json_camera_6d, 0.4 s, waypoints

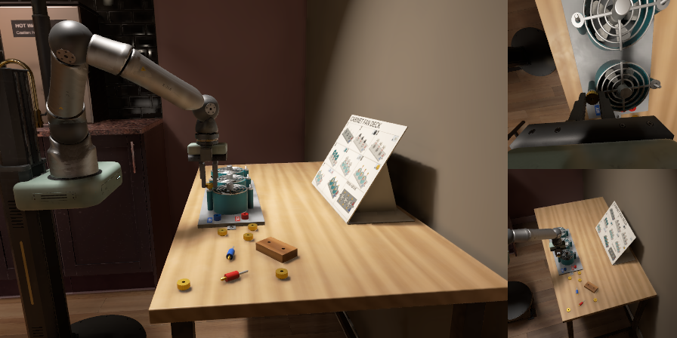R -134 43 1053, 2 97 23, 100 -2 -1, 23. Camera 374, -2 -97 -23
{"arm": {"position": [-0.134, 0.043, 1.053], "rotation": [0.009, -0.225, 0.974, 1.000, -0.019, -0.013], "gripper": 0.023}}

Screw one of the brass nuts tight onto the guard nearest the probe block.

{"arm": {"position": [-0.134, 0.045, 1.053], "rotation": [0.776, -0.158, 0.611, 0.630, 0.164, -0.759], "gripper": 0.000}}
